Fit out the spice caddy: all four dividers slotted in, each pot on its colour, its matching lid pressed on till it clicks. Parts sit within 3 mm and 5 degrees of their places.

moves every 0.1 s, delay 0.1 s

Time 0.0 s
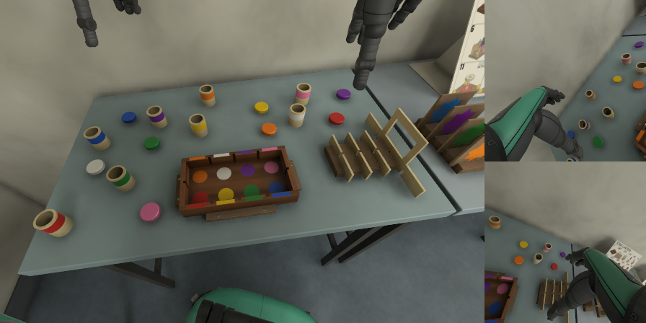C555 R539539322501600501525499597096t515488623i521606624m504606625r487607622l472604602e606514259 L447534346501600500476501403096t515512623i521394624m504394625r487393622l472396602e387536280

hold
B499497505
B496491518
B492482534
B489474549
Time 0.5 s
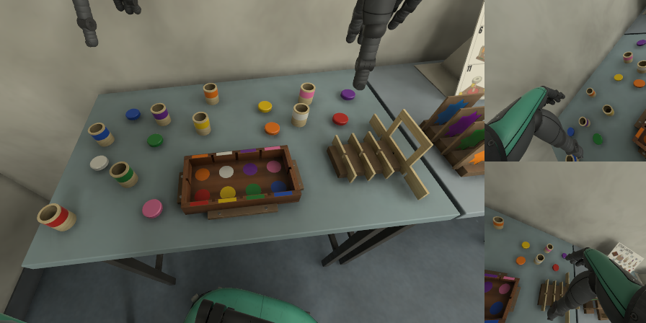C555 R539540322501600500525499597096t515488623i521606624m504606625r487607622l472604602e607514257 L447534345501600500476500403096t515512623i521394624m504394625r488393622l472396602e388536282

B487468560
R502499498 L502498498 B486465566
B486465566
B487468561
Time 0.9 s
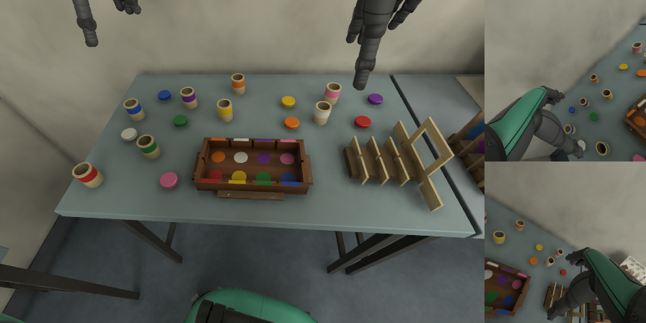C555 R539539322501600501525499597096t515488623i521606624m504606625r487607622l472604602e606514257 L447533346501600501476501403096t515512623i521394624m504394625r487393622l472396602e387536285

B489473552
B492480538
B495489522
hold
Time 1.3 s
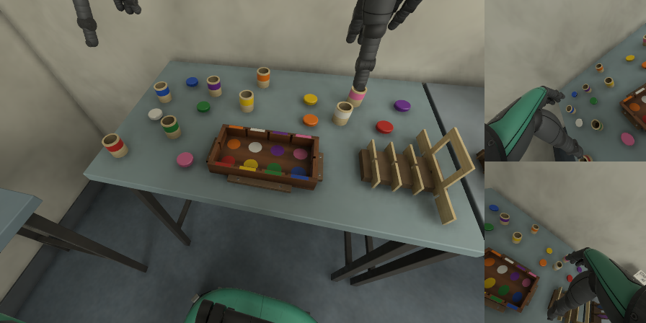C555 R539539322501600501525499597096t515488623i521606624m504606625r487607622l472604602e606514259 L447533346501600501476501403096t515512623i521394624m504394625r487393622l472396602e386536282

hold
hold
hold
hold
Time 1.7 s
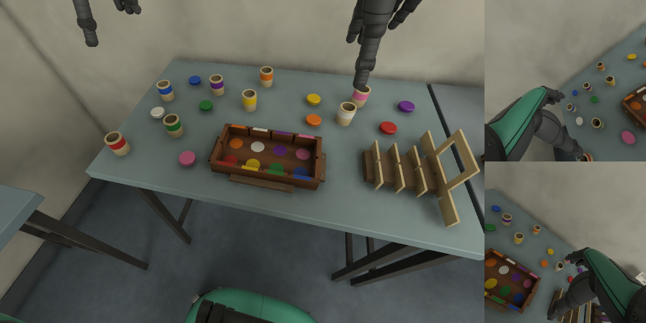C555 R539539322501600501525499597096t515488623i521606624m504606625r487607622l472604602e607514258 L447534346501600500476500403096t515512623i521394624m504394625r487393622l472396602e387536280

hold
hold
hold
hold
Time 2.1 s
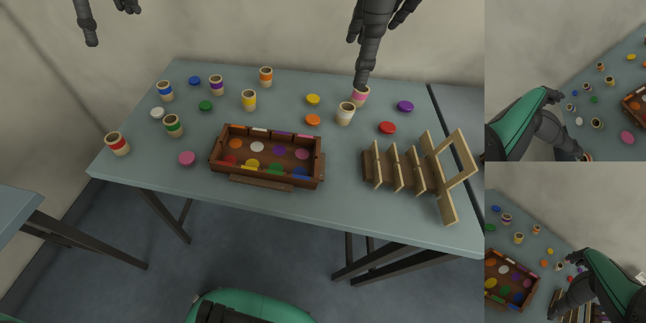C555 R539539322501600501525499597096t515488623i521606624m504606625r487607622l472604602e606514259 L447533346501600500476501403096t515512623i521394624m504394625r487393622l472396602e387536280

Ri501500500r500494501l500499500
Ri502500500m501500500r500467498l502482507
Rm502500500r502438474l505451500
Ri502500500m502500500r502444453l507437474
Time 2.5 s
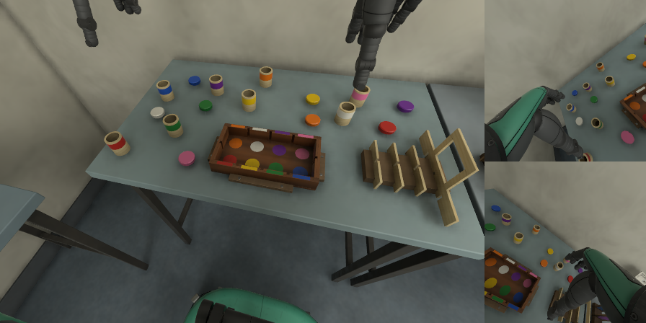C555 R539539322501600501525499597096t515488623i522605624m504606625r487585622l473594607e606514259 L447533346501600500476501403096t515512623i521394624m504394625r487393622l472396602e387536280

Rr503469452l505456455
Rl503484459
Rl500500480
Rl501500496
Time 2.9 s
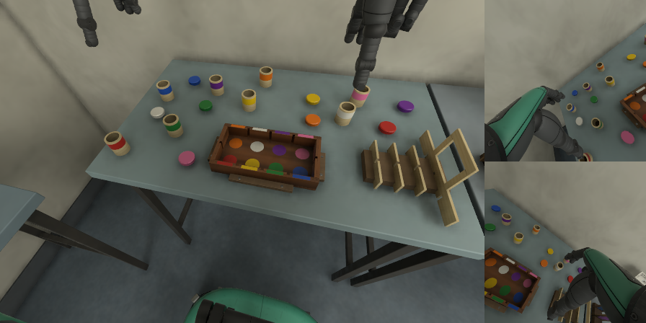C555 R539539322501600501525499597096t515488623i524605624m506606625r490540571l478539564e606514259 L447533346501600500476501403096t515512623i521394624m504394625r487393622l472396602e387536280

Rr501500498l501500498
Li501500500r500507501l500501501
Rr500500498 Li502500500m501500500r500533498l501518507
Rr500500498l500500499 Li502500500m502500500r501561474l505549500
Lr502555453l507563474
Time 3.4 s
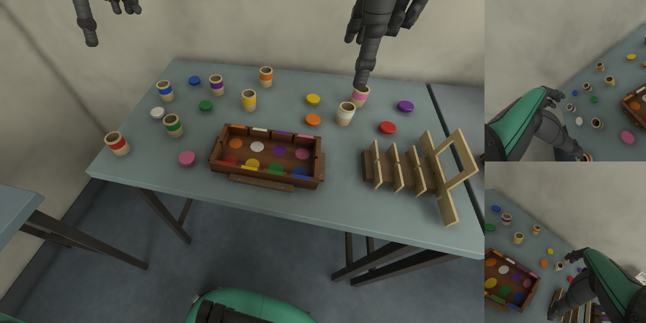C555 R539539322501600501525499597096t515488623i524605624m506606625r490539568l479539561e606514259 L447534346501600500476501403096t515512623i522395624m505394625r488415622l473406607e387536280

Lr500531450l505544454
Rr500501499 Lr501508472l501516459
Lr501501492l500500479
Lr501500498l501500496
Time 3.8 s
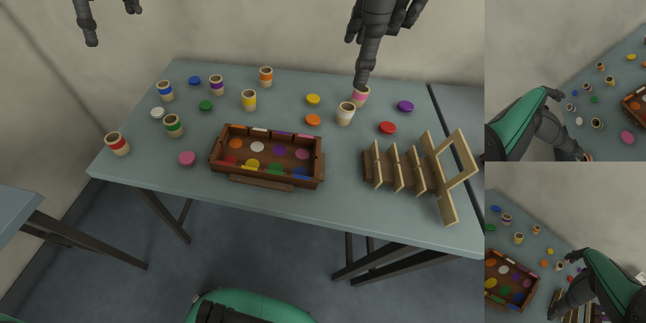C555 R539539322501600501525499597096t515488623i524605624m506606625r490540567l479539560e606514259 L447533346501600500476501403096t515512623i523394624m506394625r490460570l478461564e387536280

Lr500499496l501500498
R498501499500499501500
R495503499499499503500 Lr500500498
R492506498498498505500 Lr500500499
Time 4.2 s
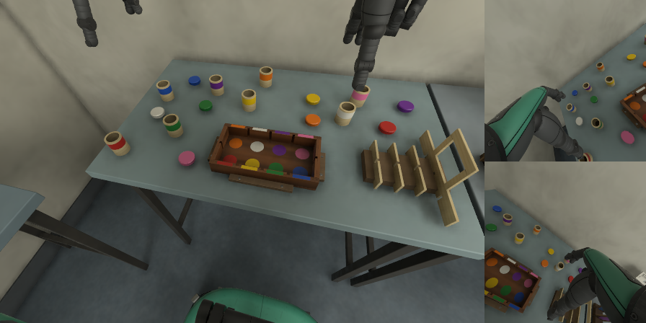C555 R539540321500600500524500597096t515488623i524605624m506606625r490540567l479539560e607514259 L447533346501600500476501403096t515512623i523394624m506394625r490460567l479461560e387536280

R488509497497496507500
R484511496496495510500e503508499
R480513495496495513500e504509498
R477513493495495515500e504510498
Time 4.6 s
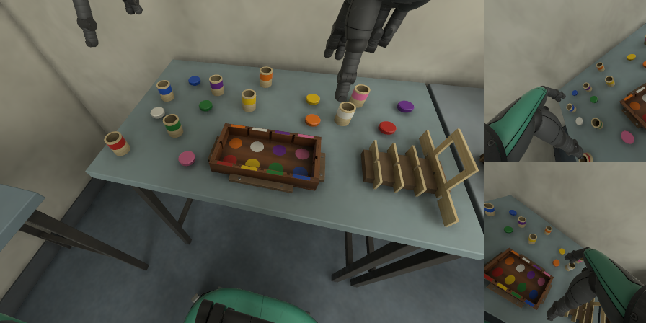C555 R532544320487599495518507598096t515488623i524605624m506606625r490540567l479539560e607517259 L447534346501600500476501403096t515512623i523394624m506394625r490460566l479461560e387536280

R474514490493494517500e504512498
R471512488493494520500e505515497
R468510487492495523500e505518497
R467506485491496526500e505519496
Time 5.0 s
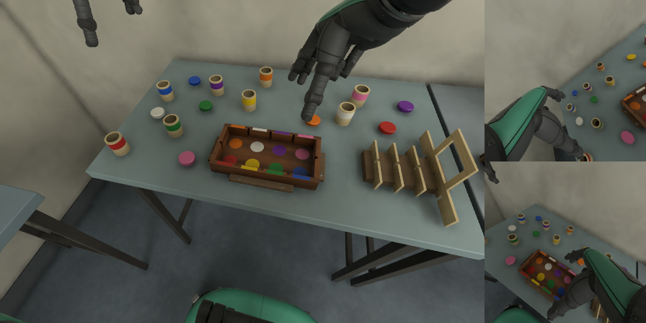C555 R519550315462591483505520598096t515488623i524605624m506606625r490540567l479539560e609522258 L447534346501600500476501403096t515512623i523394624m506394625r490460566l479461560e387536280

R467501484490496528500e506520494
R467497484489498531500e506521493
R469490485487500533500e506522492
R473485487486502535500e505523491
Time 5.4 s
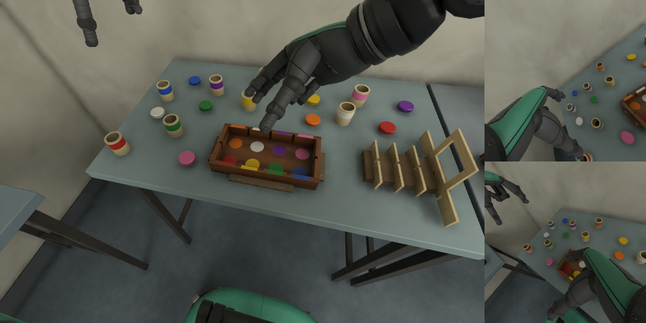C555 R503549308429563469489534593096t515488623i524605624m506606625r490540567l479539560e611531256 L447533346501600500476501403096t515512623i523394624m506394625r490460566l479461560e387536280

R478479491485504536500e506523489
R485475497483507537500e505524488
R493473504482511538500e505524486
R503473511480514539500e505524484
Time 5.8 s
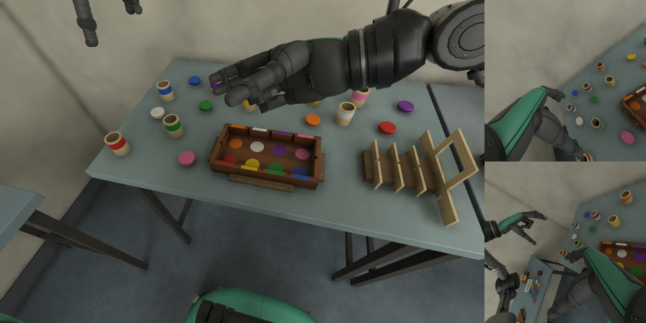C555 R494538305406509467474545585096t515488623i524605624m506606625r490540567l479539560e613540252 L447534346501600500476501403096t515512623i523394624m506394625r490460566l479461560e387536280

R514474520478516540500e505523484
R526478531476519539500e504520484
R537485541473523539500
R549494550469526539500
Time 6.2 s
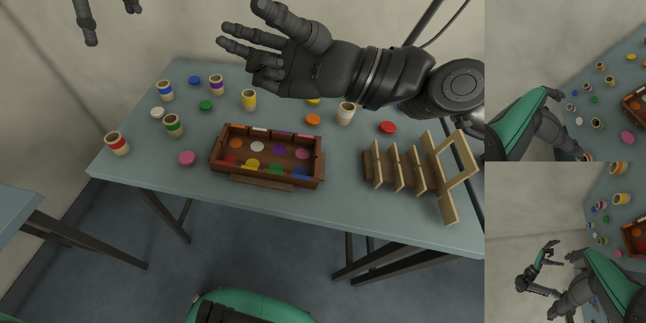C555 R502524317414448499466555576096t515488623i524605624m506606625r490540567l479539560e615549245 L447533346501600500476501403096t515512623i523394624m506394625r490460566l479461560e387536280

R559504557466528538500e501507493
R564513560465528536500e500502499
R564520557466526534500e499496505
R561522551468525532500
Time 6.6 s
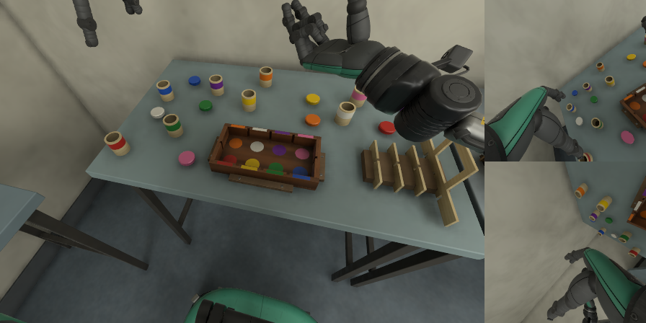C555 R529526343464427558459568560096t515488623i524605624m506606625r490540567l479539560e615553242 L447533346501600500476501403096t515512623i523394624m506394625r490460566l479461560e387536280

R557523543469524530500
R553523535470523528500e497483513
R548524526471523527500e497480514
R543524517472523526500e497479514
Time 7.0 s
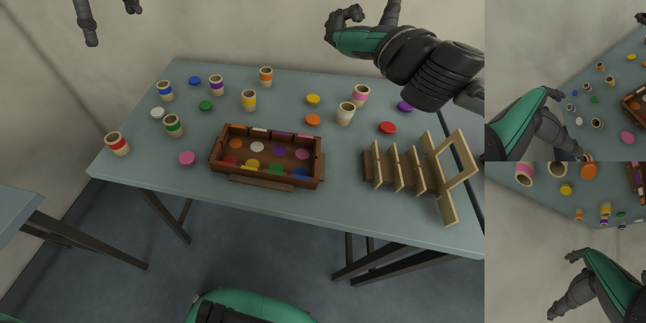C555 R556538362517457589446571545096t515488623i524605624m506606625r490540567l479539560e614548246 L447534346501600500476501403096t515512623i523394624m506394625r490460566l479461560e387536280

R539526508472523525500e497480512
R535524500472522524500e497481510
R531523491473521523500e498482507
R527522483474520521500e500485503
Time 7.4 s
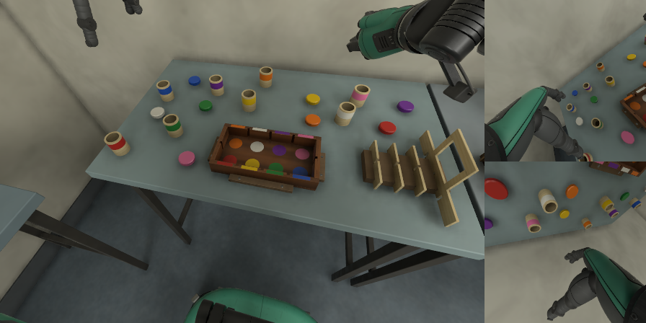C555 R574551365554508584434565537096t515488623i524605624m506606625r490540567l479539560e613540251 L447534346501600500476501403096t515512623i523394624m506394625r490460566l479461560e387536280

R525519477474519520500e501486501
R524516472474517520500e503488497
R522513469476515520500e505491493
R520509466478512519500e507493490
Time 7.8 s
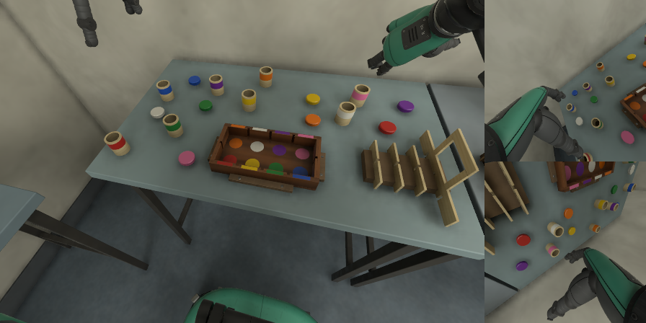C555 R586561353564554555424557532096t515488623i524605624m506606625r490540567l479539560e614534251 L447534346501600500476501403096t515512623i523394624m506394625r490460566l479461560e387536280

R519506465479510519500e508496488
R517503465481508519500e508498487
R515499466483506519500e509499483
R514496467485504519500e509499482
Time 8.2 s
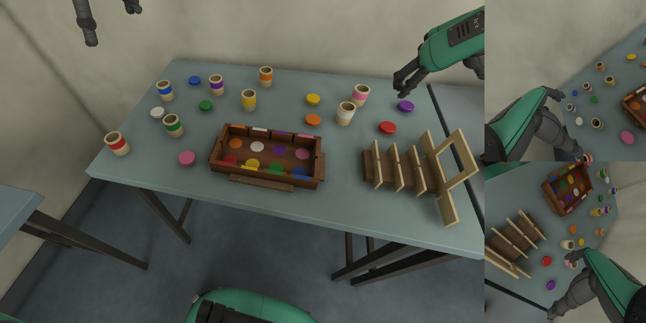C555 R593564337550583526414543528096t515488623i524605624m506606625r490540567l479539560e618532245 L447533346501600500476501403096t515512623i523394624m506394625r490460566l479461560e387536280

R513494469488503518500
R512492472490502517500
R510491474491501515500
R509489477493501514500
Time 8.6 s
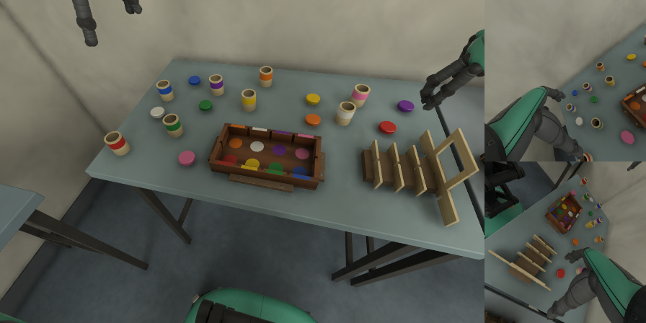C555 R597562323527596509406524526096t515488623i524605624m506606625r490540567l479539560e621531238 L447533346501600500476501403096t515512623i523394624m506394625r490460566l479461560e387536280

R508489480495501513500
R506490482496500511500
R505490485497500509500
R505491488498500508500
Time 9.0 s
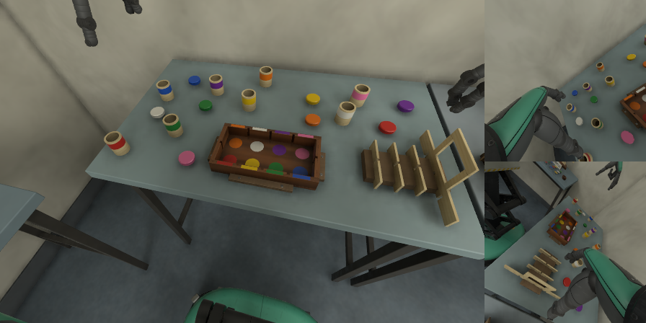C555 R599558314509600502403508525096t515488623i524605624m506606625r490540567l479539560e623532232 L447533346501600500476501403096t515512623i523394624m506394625r490460566l479461560e387536280

R504493491499500506500
R502495493499500504500
R501497496499499503500
hold
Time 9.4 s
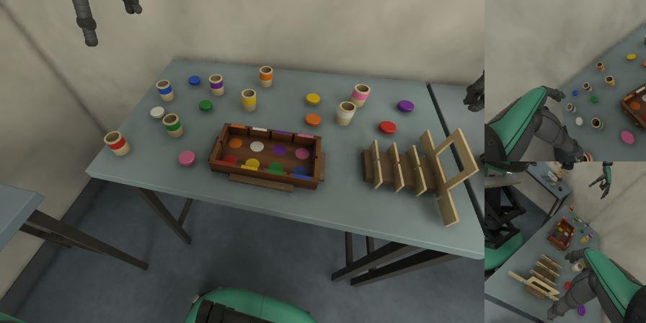C555 R600555310500600500403500525096t515488623i524605624m506606625r490540567l479539560e624532229 L447533346501600500476501403096t515512623i523394624m506394625r490460566l479461560e387536280

R500500500500500500500
hold
hold
R500506500t500502501i500495501m500498500 Lt500498501i501505501m500502500
R499515500t500507501i500489501m500492500 Lt500493501i501511501m500508500
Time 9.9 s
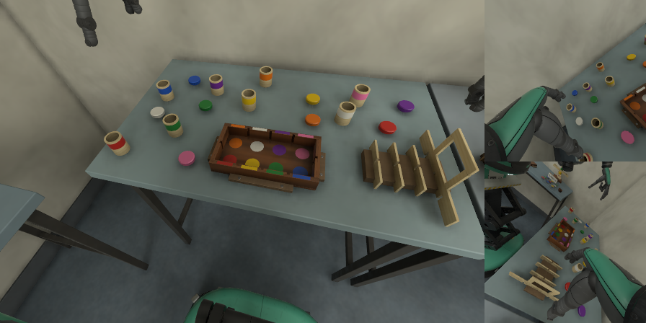C555 R600555310500600500403500524096t515488623i524605624m506606625r490540567l479539560e624532229 L447533346501600500476501403096t515512623i523394624m506394625r490460566l479461560e387536280

R499526500t500511501i500486501m500488500 Lt500489501i500514501m500512500
R500533500t500512501i500488500m500488500 Lt500488501i500512500m500512500
R500533500t500512500i500489500m500488500 Lt500488500i500511500m500512500
R500528500t500512500i500489500m500488500e501502495 Lt500488500i500511500m500512500
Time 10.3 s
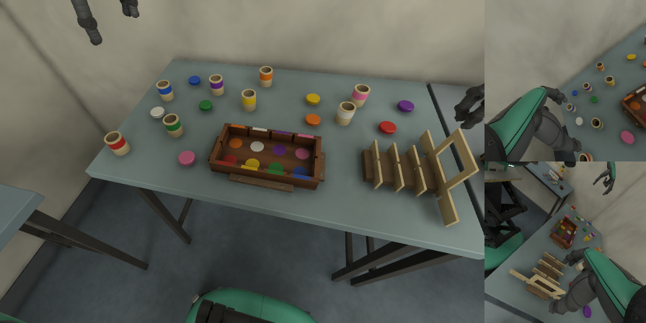C555 R600565310500600500403500524080t515498624i524591626m506595625r490540567l479539560e625535227 L447533346501600500476501403080t515502624i524409626m506405625r490460566l479461560e387536280

R500517500500500500500t500512500i500489500m500488500e500501498 Lt500488500i500512500m500512500
R500507500t500512500i500489500m500488500e500501499 Lt500488500i500512500m500512500
Rt500511500i500488500m500488500 Lt500489500i500512500m500512500
Rt500510500i500487500m500488500 Lt500490500i500513500m500512500
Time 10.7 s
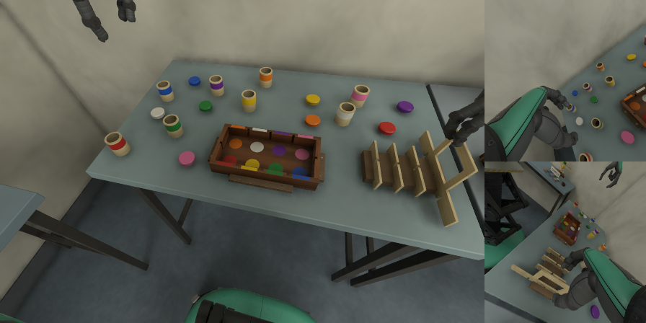C555 R600574310500600500403500524051t515513625i524577626m506580625r490540567l479539560e625536226 L447534346501600500476501403051t515487625i524423626m506420625r490460566l479461560e387536280

Rt500510500i500494500m500488500 Lt500490500i500506500m500512500
Rt500510500i500495500m500495500 Lt500490500i500506500m500505500
R500500499t500504500m500495500 Lt500491500m500505500
Rt500504500 Lt500496500m500503500
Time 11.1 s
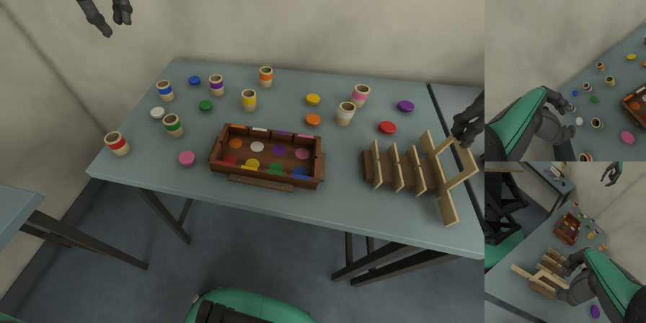C555 R600574310500600500403500524026t515525625i524566626m506566625r490540567l479539560e625536226 L447533346501600500476501403026t515475625i524434626m506434625r490460566l479461560e387536280

R500501500t500505499i499496499m500496499r500500499l500500499 Lt500499499i500502499m500502499
R500503500t500501500i500499500m500499500 Lt500493498i499504499m500504499r500500498l500500498
R500507500t500501500 Lt500499500i500500499m501501500r500501500l500500499
R500512500 Li500499501r500500501
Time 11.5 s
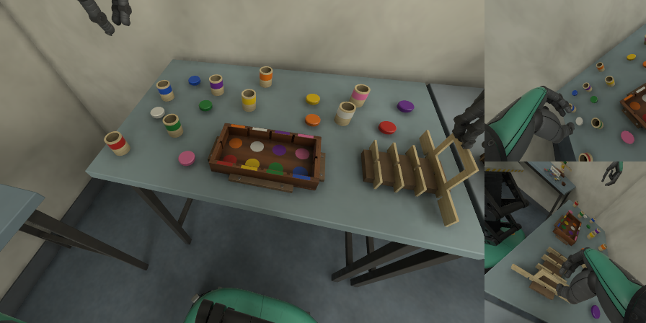C555 R600574310500600500403500524018t515530624i523563625m506563625r490540566l479539559e625536226 L447533346501600500476501403017t515470624i524438625m506437625r490460566l479461560e387536280

R500514500 Lr500500501l500500501
R500509500
R500504500
R500501500 Li500500499
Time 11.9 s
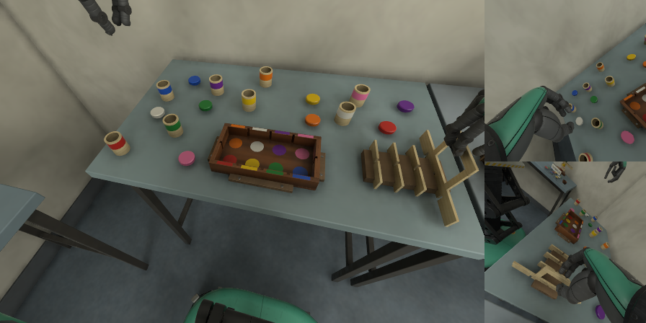C555 R600579310500600500403500524019t515530624i524563626m506564625r490540566l479539559e625537225 L447533346501600500476501403017t515469624i524437626m507437625r490460566l479461559e387536280

hold
hold
hold
Rt500505500i500494500m500495500
hold
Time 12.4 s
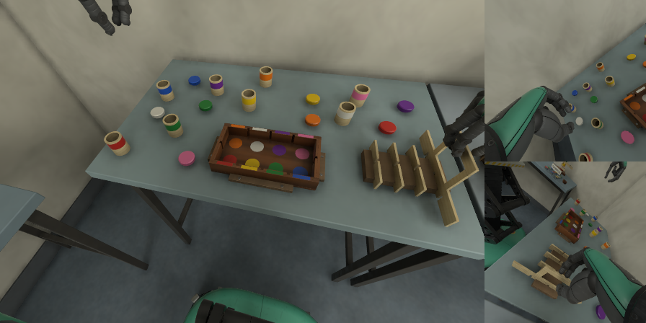C555 R600580310500600500403500524019t515530624i524563626m506564626r490540566l479539559e625537225 L447533346501600500476501403017t515469624i524437625m507437625r490460566l478461560e387536280

Rt500505500i500493500m500494500
Rt500505500i500493500m500494500
Rt500505500i500493500m500494500
Rt500505500m500494500
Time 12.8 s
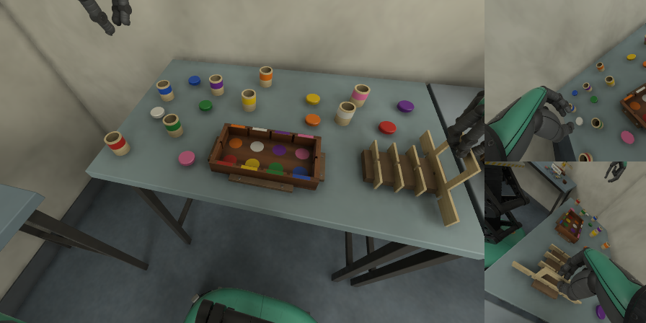C555 R600580310500600500403500524005t515536625i524555626m506556626r490540566l479539559e625537225 L447533346501600500476501403017t515469624i524437625m507437625r490460566l478461560e387536280

R500497499t500502499m500499499 L502500499500501500500
R500492499t500507497i498495498m500498498r500500499 L508503498500503500500
R500486501500502500500t501511496i498494497m500497497r500500497l500500498 L517506496500505500500
R498480505500506500500t501513496i498494497m500496498l501500497 L527509494500508500500
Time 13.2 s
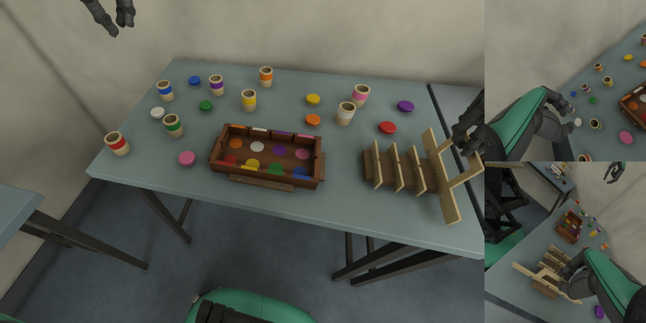C555 R600577310500600500403500525002t515537624i524553626m506554625r490540565l479539559e625537225 L450534345501600500473500404017t515469624i524437625m507437625r490460566l478461560e387537281

R495476510499511500500i498493497m500495498r500500497 L536512491500511500500
R492475517500514500500r500500497l501501497 L544515490500514500500
R491476523500516500500 L548517489500515500500
R490478525500517500500r500500497l500500498 L549517489500515500500
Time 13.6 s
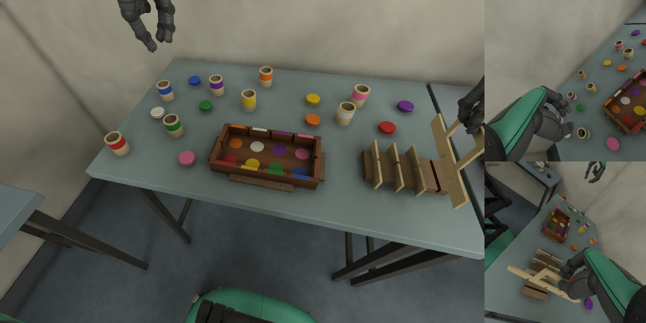C555 R598567316500600500409500541001t515538624i524553626m507554625r491540561l479539555e625535227 L466540341500600500456500410017t515469624i524437625m507437625r490460566l478461560e393541287

R489480526500517499500t502511496r500500497l500500498 L548517489500515499500
R488481527500517499500 L548517488500516499500
R487481527500516500500e494491517 L548517488500516500500
R488482527501516500500r499501498l500501498 L549517488500515500500
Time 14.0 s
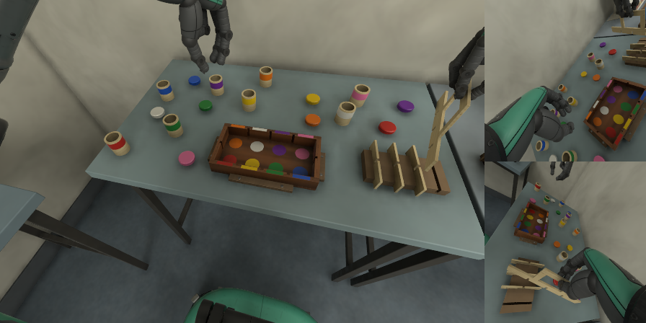C555 R593559327500600499422501563001t515538624i524553626m507554625r491540558l479540553e623533234 L488548336500600500437500423017t515469624i524437625m507437625r490460566l478461560e403546295

R488482527501517500500 L549517489500515499500
R488483527500517500500 L548518489500515499500
R488483528500517500500r500502499l500501499 L548517489500515499500
R487483529500517499500 L548517488500515499500
